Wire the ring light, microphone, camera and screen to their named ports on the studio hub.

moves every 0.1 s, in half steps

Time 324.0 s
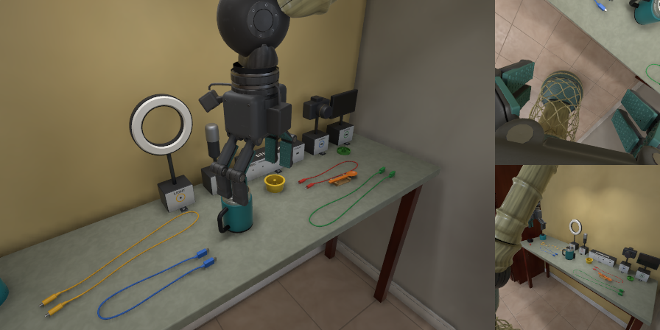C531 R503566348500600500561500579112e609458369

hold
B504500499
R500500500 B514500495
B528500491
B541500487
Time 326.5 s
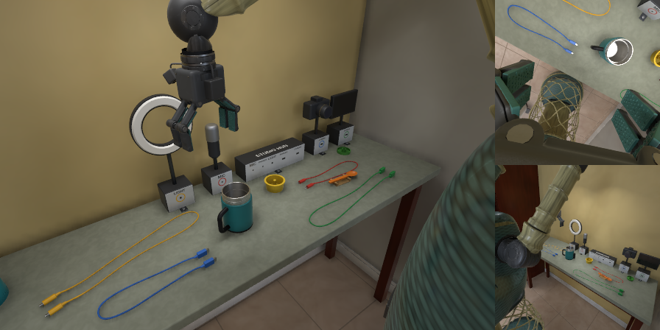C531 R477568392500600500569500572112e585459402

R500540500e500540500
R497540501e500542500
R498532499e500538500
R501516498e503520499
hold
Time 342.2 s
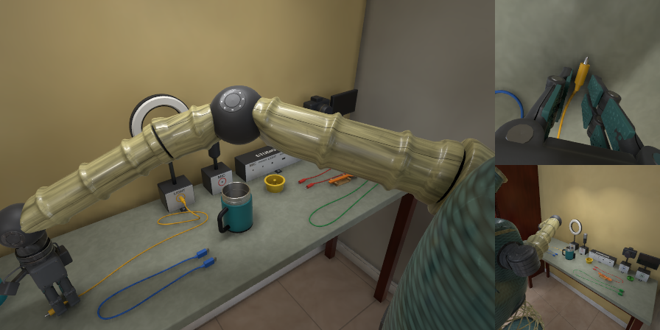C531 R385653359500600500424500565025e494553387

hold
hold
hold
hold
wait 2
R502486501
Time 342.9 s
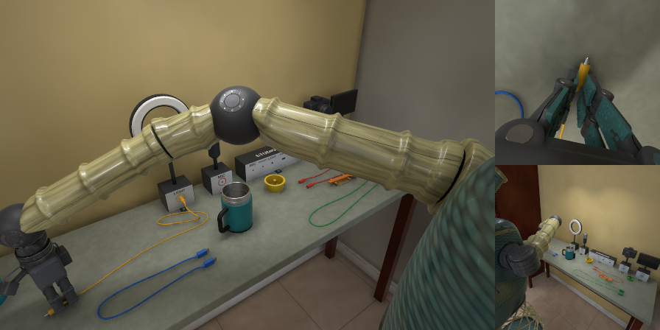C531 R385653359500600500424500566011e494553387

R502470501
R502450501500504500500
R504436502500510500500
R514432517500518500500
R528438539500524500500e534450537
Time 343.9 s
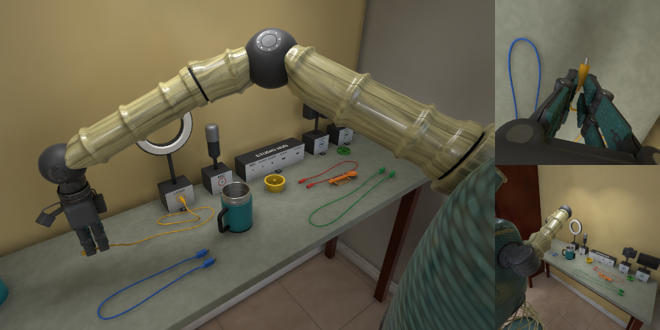C531 R402632381499600500452499588011e511530405

R567496590499526497500e558472557
R565498589501526498500e559474553
R568500588500526500500e561474550
R568498586500526500500e564476549
R572498583501528498500e564478547
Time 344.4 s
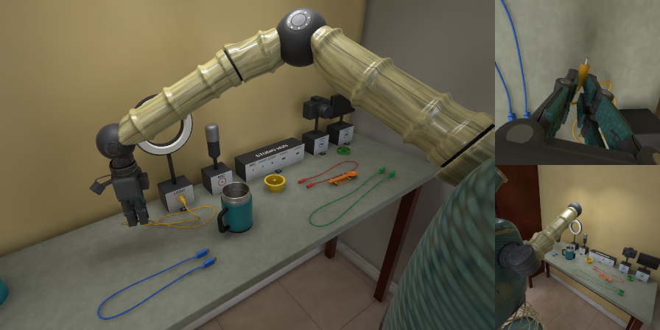C531 R422632407499600500478500598011e528523419

R575500582501528498500e564478542
R574500580500526500500e565478541
R576498579500526500500e569478538
R579498578501526498500e569480536
R582500575499526497500e570482534
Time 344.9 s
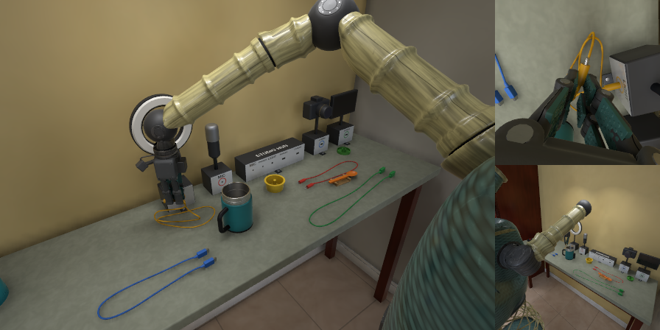C531 R443632429499600500503500600011e547517431

R584498571499528497500e572480530
R586498568500528500500e573480527
R587498566500526500500e574482525
R590500563501526498500e575484523
R593500562501526498500e576484521
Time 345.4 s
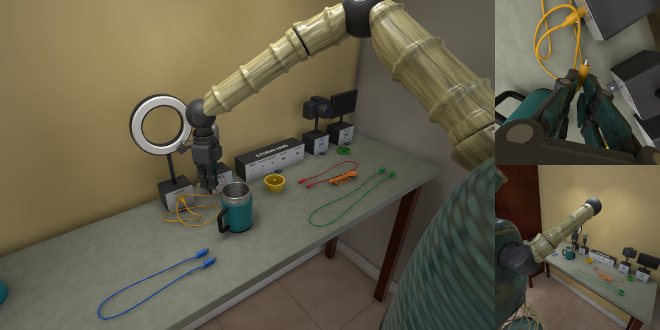C531 R467632447499600500528500596011e568512438

R593500560501526498500e578484518
R592498559500526500500e578486516
R593498556501526498500e579490514
R596498555501526498500
R597498553501528498500
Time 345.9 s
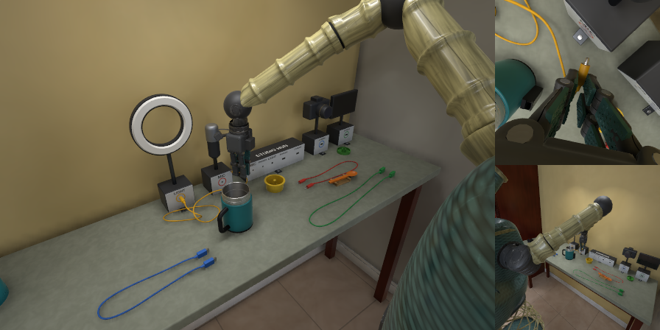C531 R490632461499600500549500587011e590509443

R598498549500528500500e581492506
R599498547500526500500e583496505
R602500546501526498500e582496502
R601500544501528498500e580496499
R600504541501528498500e579498496
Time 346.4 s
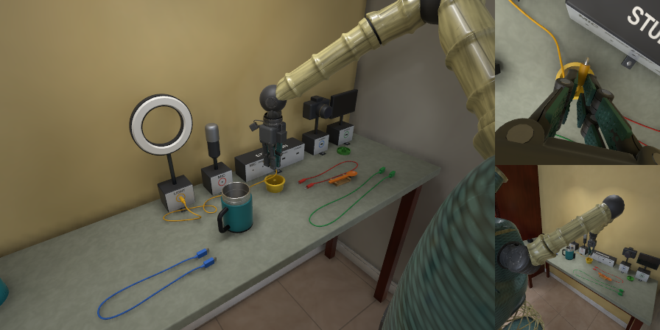C531 R521632475499600500572501570011e614507443

R591506537501524498500e568502496
R575510532499522497500e554504496
R549518522499518497500
R525526513501514498500
R501536516503508499500
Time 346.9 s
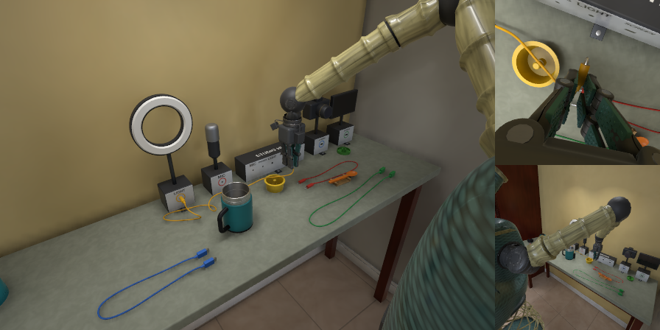C531 R535637482500600500583500556011e625509443

R486542522500506500500
R483538523
R486526520e483520514
R493510510e494512508
R497502501502500501500e499504502
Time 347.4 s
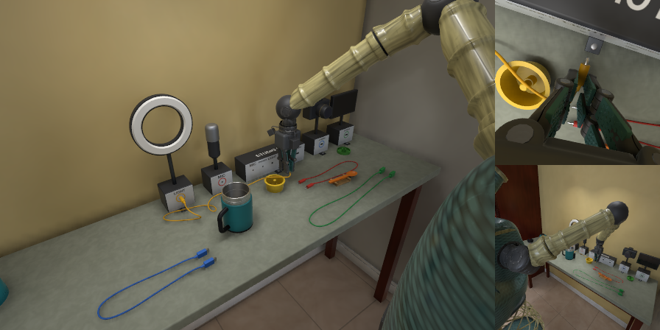C531 R532645487500600499584500555011e619514447

hold
hold
hold
hold
R499498497
R499496497
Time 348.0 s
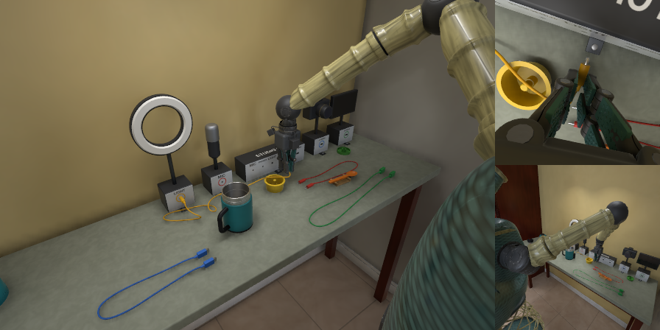C531 R532644486500600500584500555011e619514447

hold
hold
hold
R488500501
R479498503
R475498506502500501500
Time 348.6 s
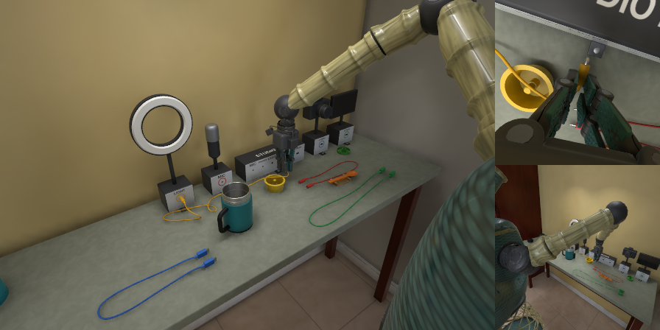C531 R530644487500600500584500555011e617514447

R477498507
R483500508
R490500508
R494498508
R495498506
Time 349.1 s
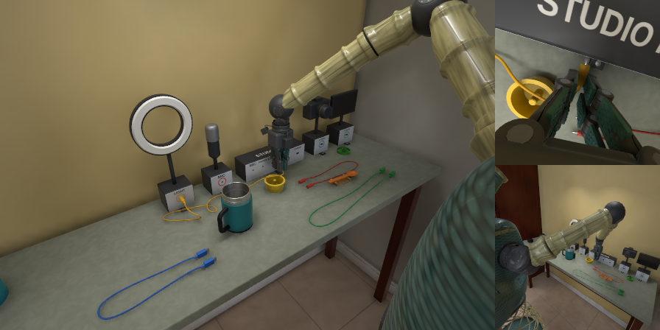C531 R526644489500600500584500555011e614514447

R496500505
R497502503
R497502501
R497502501
R497502503
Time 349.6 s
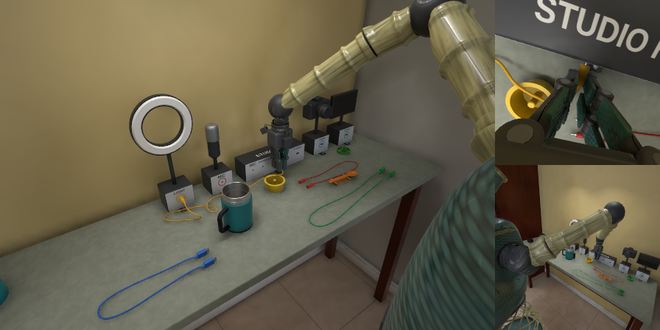C531 R526644490499600501584500555011e613515448

R494500504
hold
hold
hold
R493500506
R491500509e498510505
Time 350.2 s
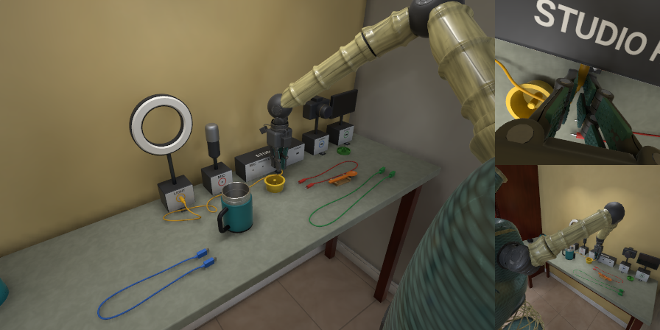C531 R525644491500600500584500554011e612515448

R491500511e498510505
R489502515e496508505
R487502514e494506504
R487502514
hold
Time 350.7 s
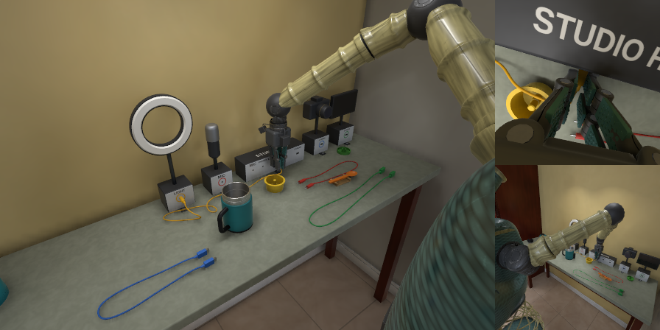C531 R525644492501600499584500555011e611517449

R489502515
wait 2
R492502507
R497502503
R498502499
R499502497
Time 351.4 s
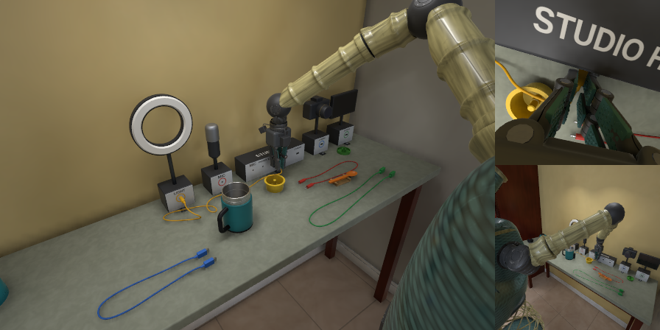C531 R525644492500600500584500554011e612516448

hold
R499500497
hold
hold
R499500497500500500510
R499500497500500500508
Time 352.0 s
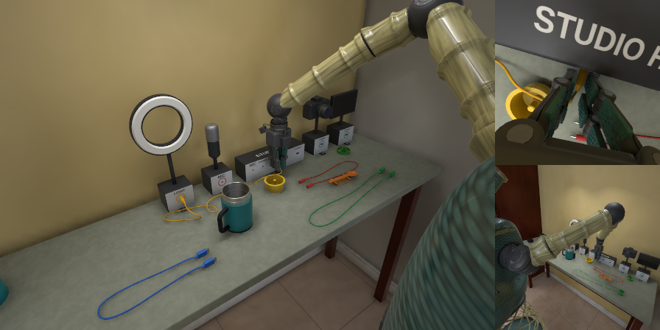C531 R525644492499600501584500554021e612515448

R499500497
hold
R501492498
R501480498
R501464498500498500500
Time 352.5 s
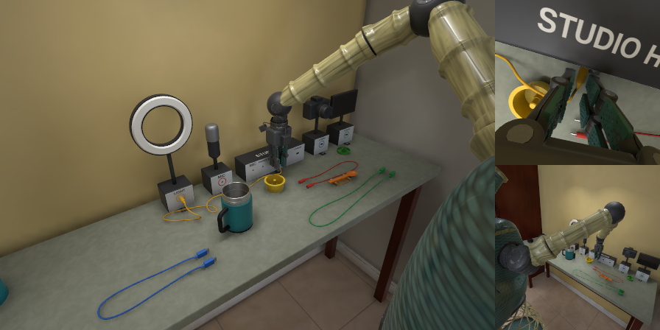C531 R525643492499600501584500555019e613514448

R503450497500494500500e522484490
R509452495500486500540e530488492
R516470494501476498540e535498496
R523488493501462498540
R531498490498450499535
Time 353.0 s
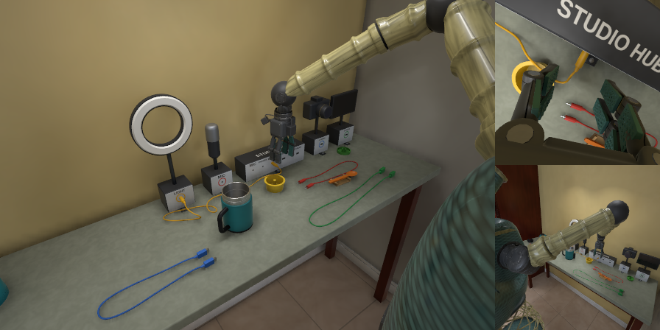C531 R528634490500600501572500569062e621513446

R538502489498440499500
R542504486500436500500e559524505
R539504487501436498500e560526503
R539506487501436498500e554528502
R539508487501436498500e555528501
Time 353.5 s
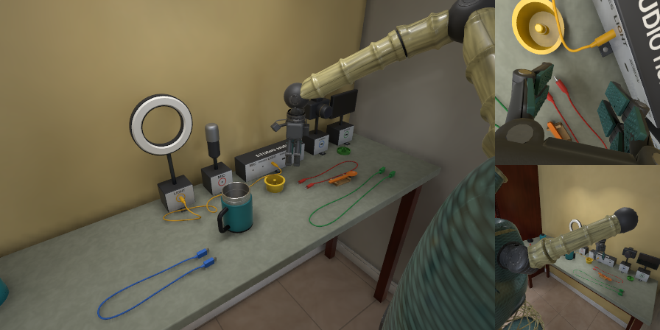C531 R540635487500600500516500599075e636519447

R539508487500434500500
R538508489500434500500
R536512488499436497500
R534514489501440498500e540528499
R528514491501446498500e538530500
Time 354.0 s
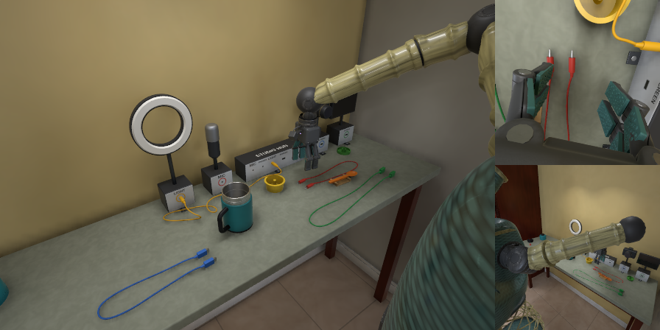C531 R549638484499600500457499591075e650526446

R523512493501456498500
R513510495500470500500
R504506495500484500500
hold
hold
hold
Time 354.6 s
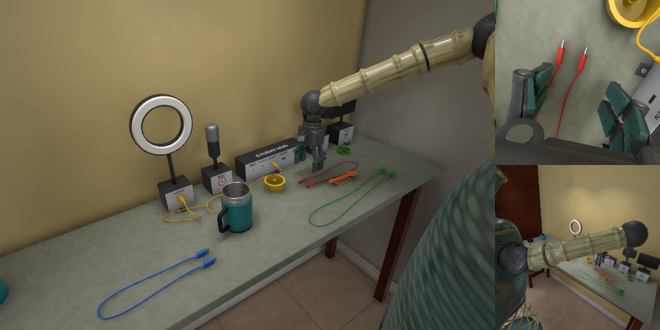C531 R552640483500600500441499580075e654530446

Re490486498
Re473458492
Re456434486
Re448428483
R499498497e443430481
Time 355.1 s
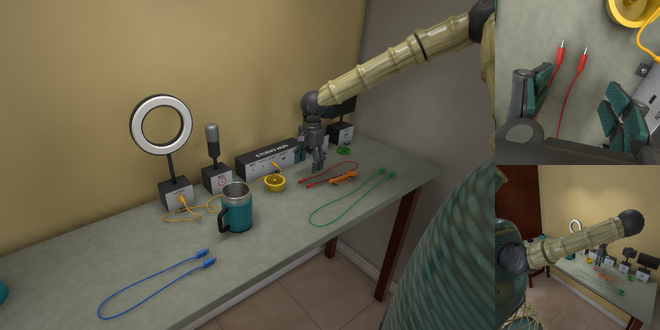C531 R552640483500600500441500581075e646518444

Re439432479
Re437436478
Re436442477
Re434446476
Re432450476
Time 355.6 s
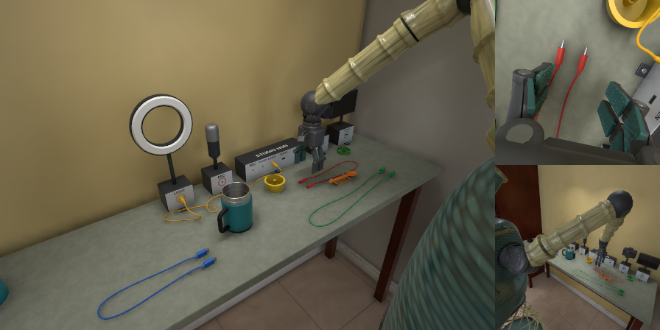C531 R552640483500600500441499581075e629501438

Re432454476
Re434460476
Re434466476
R499500497e436470477
Re436474477
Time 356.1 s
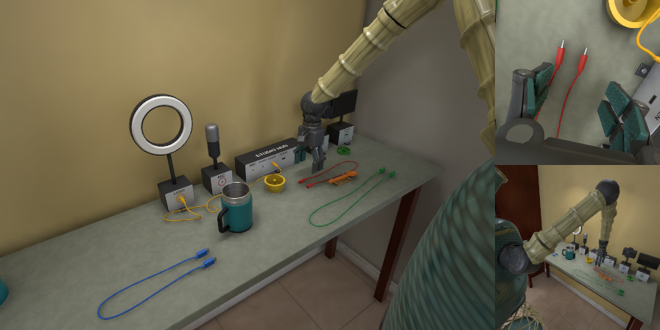C531 R552640483500600500441499581075e612491431

Re437476478
Re439480479
Re441484480
R498500499e442486478
Re444488479
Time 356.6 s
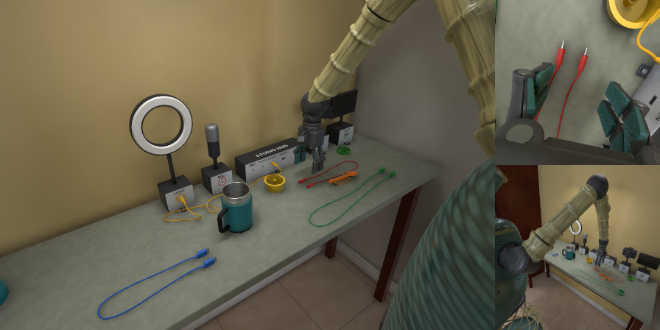C531 R552640483500600500441499581075e596485425

Re446490480
R499498497498498499500e447492480
Re453496483
R500500500500500500500
hold
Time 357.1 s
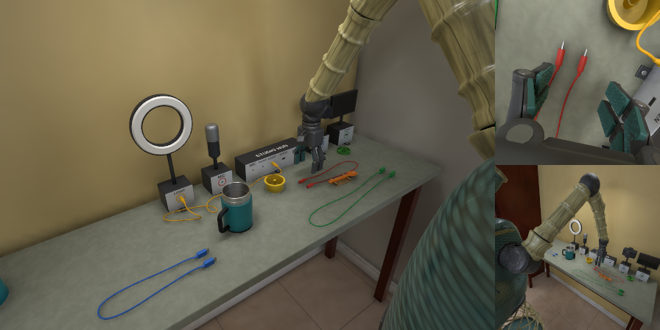C531 R552640483500600500441500580075e584484421

hold
hold
hold
R496512498500500500460
R496524498500500500460
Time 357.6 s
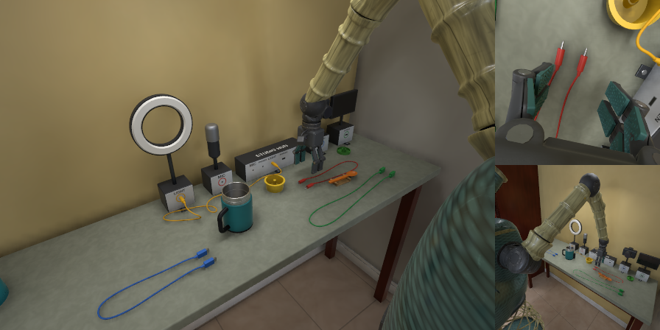C531 R552641483500600500441500581075e584484422

R496530500500500500460
R497532501500500500462
R498532499
R499532497
R499530497
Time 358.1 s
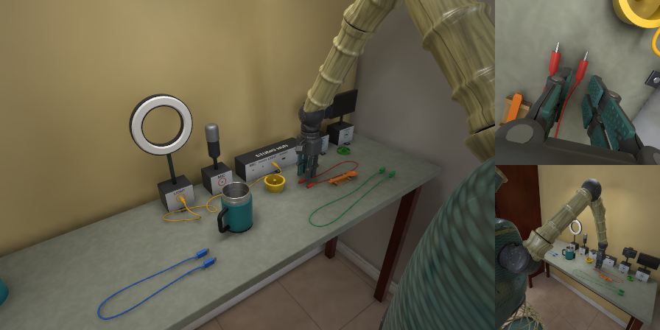C531 R552649483500600500441500581025e581490426

R500524500
R500516500
R500508500
hold
hold
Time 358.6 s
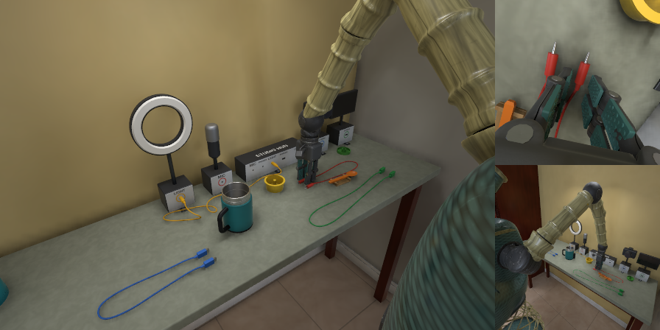C531 R552654483500600500441500581025e580492428

R499500497500500500474
hold
hold
hold
R500498500
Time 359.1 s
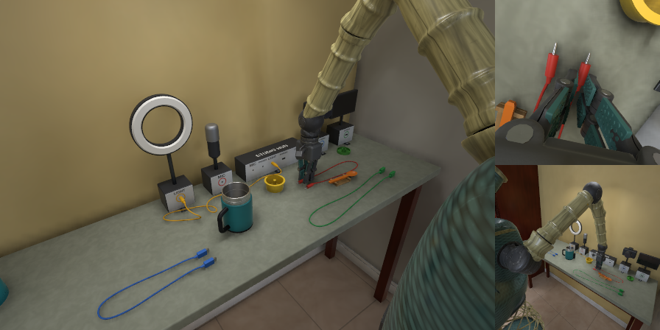C531 R552654483500600500441500581010e580492428

hold
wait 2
R500488500
R498474499
R494456495500506500500e491472472
R486444492501516498500e483464459
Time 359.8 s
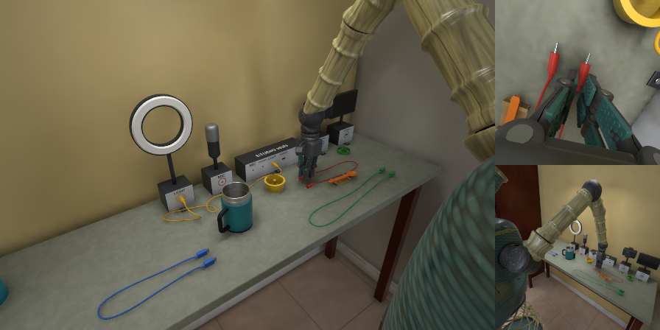C531 R551650483500600500441500581010e580489425

R470436484501530498500e472460450
R457434478500544500500e457460441
R441436471500554500500e437462432
R427442462500560500500e424470426
R416454457500562500500e414482423
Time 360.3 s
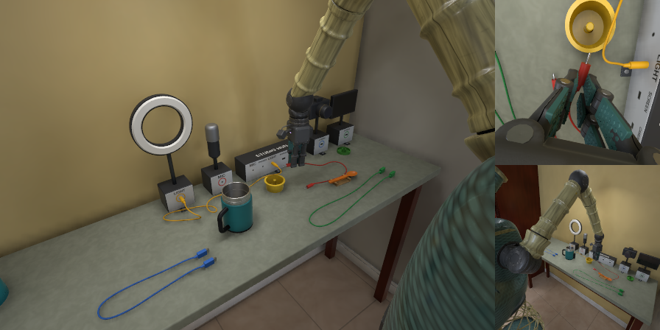C531 R540634478500600501475499597010e567479408

R410466457499562502500e410494426
R406482455497560501500e406504431
R404492454497558501500e407512434
R402502455499558502500
R403506453500558500500
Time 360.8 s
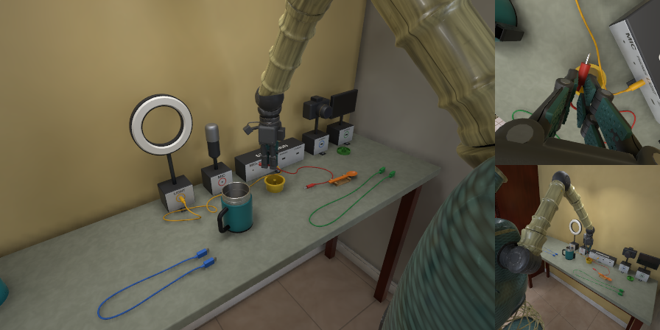C531 R515627466500600500531500595010e541480389

R404512454500558500500
R406520455499558502500
R417532460501552503500e440536464
R433542469501546503500e464532492
R452550485499534502500e482530520
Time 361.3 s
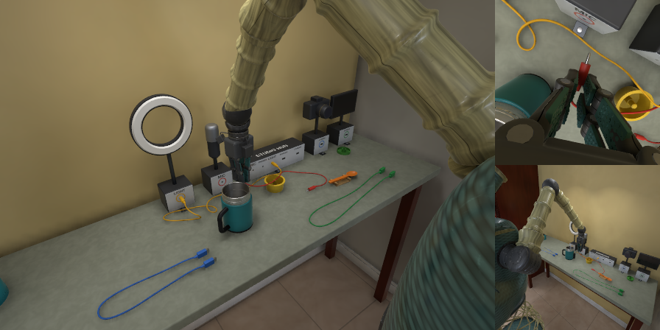C531 R489634454500600501577499563010e522490376

R467554500499520502500e482536529
R481546507e485530524
R490530507500502500500e490522517
R497512503
hold
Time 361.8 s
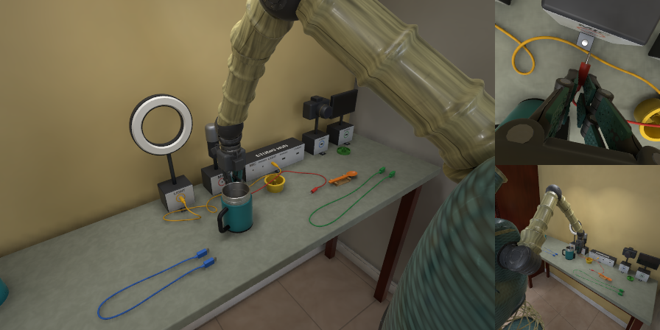C531 R484644455500600500583500556010e519497382

R502500501
hold
hold
hold
R488496503500502500500
R476494509
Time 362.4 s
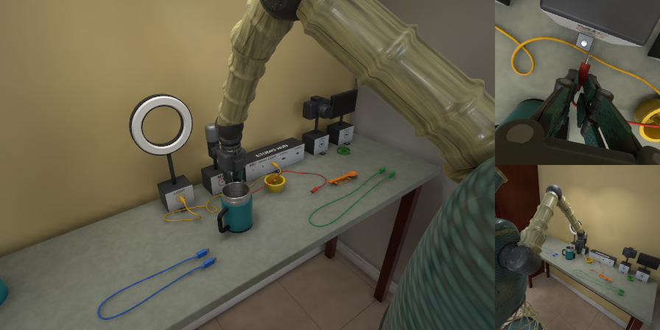C531 R483644456500600500583500556010e518497382

R480496511500502500500
R490498508
R494498508
R496498509
R496502505
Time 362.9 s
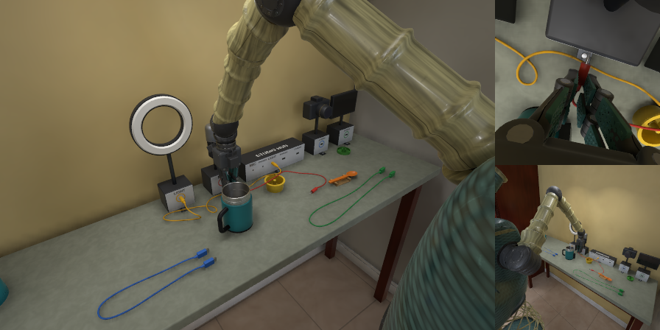C531 R480644458500600500584500555010e517499382

R497504503
hold
R499502502
R496500505
R494498508
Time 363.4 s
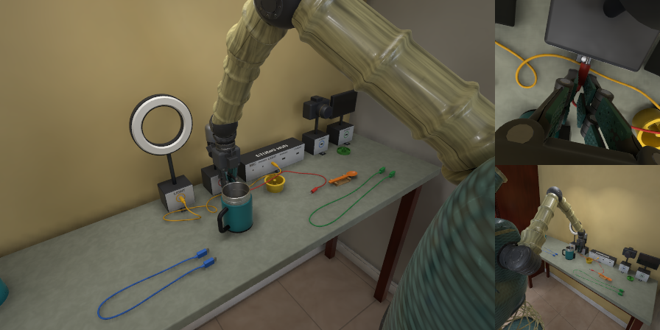C531 R479644459500600500584500555010e517500383

R492498512
R492500514
R492500514
R491500516
R487500518
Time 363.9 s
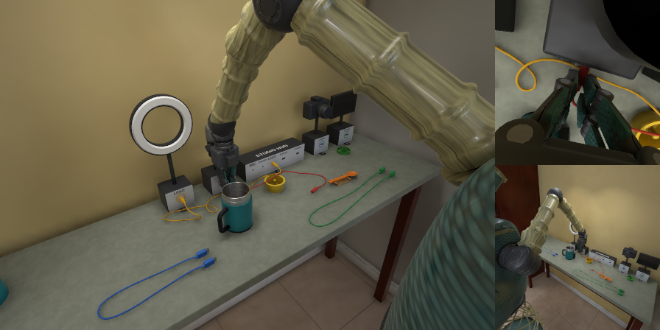C531 R478644461501600499583500555010e516502385

R487500518
R490500517
hold
hold
R496500509
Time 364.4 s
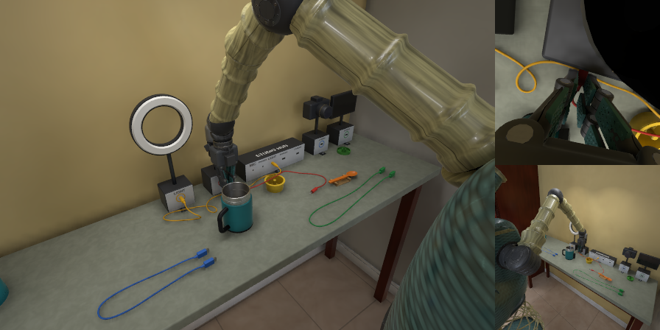C531 R478644461501600498584500555011e516503385

R498500504
R500500500
R503498499
R503498497
hold
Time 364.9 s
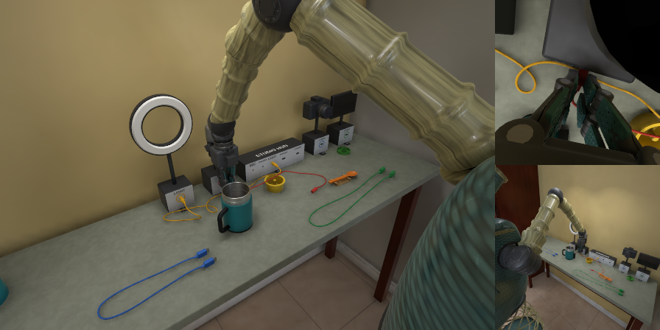C531 R478644461500600500583500555010e517501385

hold
R501498498500500500516
hold
hold
R501500498
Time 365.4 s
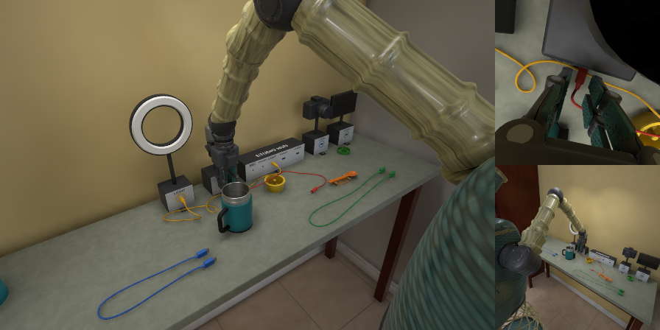C531 R478644461500600500583500555027e517501385

R501494498
R502482495
R510468493500498500540
R519458493500494500540
R535462501500484500540e527464495
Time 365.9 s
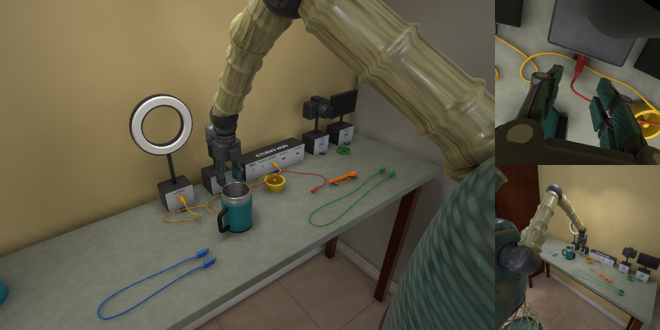C531 R481637460500600500581500558063e520496383

R556478508500470500525
R577492515500456500500
R594498521500446500500
R604498523501440498500
R606498522501438498500
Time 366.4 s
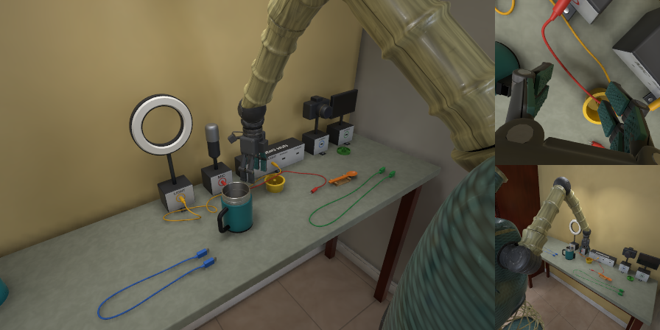C531 R502635464500600500552500586075e537486393

R606500522501438498500
R607500525500438500500
R607502525500438500500
R608502523501438498500
R607504520501438498500e597490542
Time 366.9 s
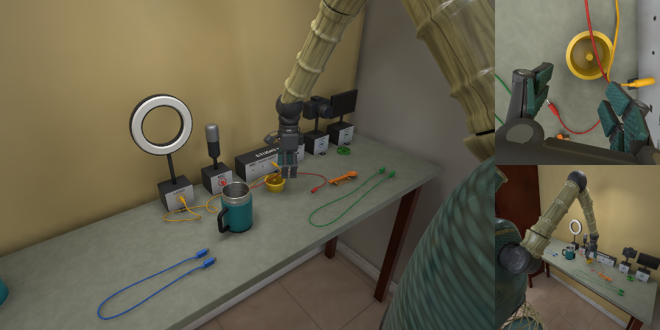C531 R534636471500600500489500599075e566480409

R606506522501438498500
R602510522501442498500
R590514519501448498500
R568512515501460498500
R544510509501472498500
